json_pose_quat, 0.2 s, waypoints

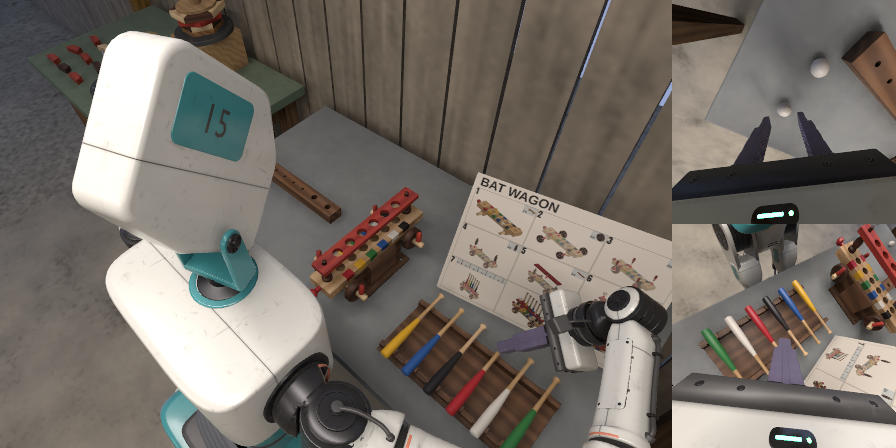R 413 -320 152, -21 49 -84, 70 68 22, 0. L 355 584 52, -24 -24 -94, 71 -70 0, 50. Base. Camera -34 -402 987, 41 50 -76, 71 -70 -9
{"right": {"position": [0.413, -0.320, 0.152], "rotation": [0.196, -0.350, -0.894, -0.198], "gripper": 0.000}, "left": {"position": [0.355, 0.584, 0.052], "rotation": [0.068, 0.908, 0.381, -0.159], "gripper": 0.050}, "base": [0.000, 0.000, 0.000]}

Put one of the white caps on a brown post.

{"left": {"position": [0.356, 0.583, 0.044]}}
